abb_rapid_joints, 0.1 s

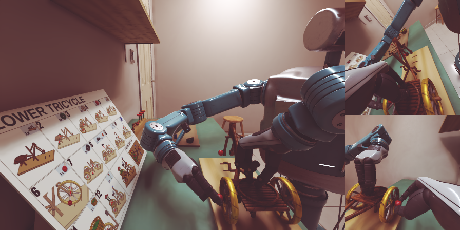R joints 87 35 -67 56 139 -64 -35, 651 -128 862, -31 68 -66, 69 64 34, 4, tips 15 33 124, 16 60 125, 7 44 63. L joints 102 -1 -64 52 100 -85 -55, 578 -76 891, 0 -1 -100, 29 96 -1, 0, tips 15 -37 124, 16 -56 126, 6 -44 74. Torso joints 137. Base. Camera 923 10 1121, -69 -67 -25, -69 72 -1
T_ROB_R: MoveAbsJ [87.5,35.1,-66.9,56.1,139.2,-63.8,-35.2], vmax, fine, tool0;
T_ROB_R: g_MoveTo 4.0;
T_ROB_R: Set_thumb [15.1,33.1,124.2];
T_ROB_R: Set_index [15.5,60.2,125.4];
T_ROB_R: Set_middle [6.6,44.0,63.3];
T_ROB_L: MoveAbsJ [101.9,-1.3,-64.4,52.2,100.2,-84.7,-54.7], vmax, fine, tool0;
T_ROB_L: g_MoveTo 0.0;
T_ROB_L: Set_thumb [15.1,-37.0,124.3];
T_ROB_L: Set_index [16.0,-55.7,125.6];
T_ROB_L: Set_middle [6.2,-43.5,74.3];
Set_torso [137.0];
Set_base [0.0,0.0,0.0];

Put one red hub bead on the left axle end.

T_ROB_R: MoveAbsJ [87.6,34.8,-66.9,55.3,139.3,-64.1,-35.4], vmax, fine, tool0;
T_ROB_R: g_MoveTo 0.0;
T_ROB_R: Set_thumb [16.2,46.8,119.8];
T_ROB_R: Set_index [17.7,47.1,121.1];
T_ROB_R: Set_middle [6.5,44.0,63.2];
T_ROB_L: MoveAbsJ [100.7,-1.4,-65.1,51.8,99.5,-84.2,-55.4], vmax, fine, tool0;
T_ROB_L: g_MoveTo 1.8;
T_ROB_L: Set_thumb [16.0,-35.6,124.7];
T_ROB_L: Set_index [15.0,-61.9,126.9];
T_ROB_L: Set_middle [6.2,-43.6,73.6];
Set_torso [136.1];
Set_base [0.2,0.0,0.0];
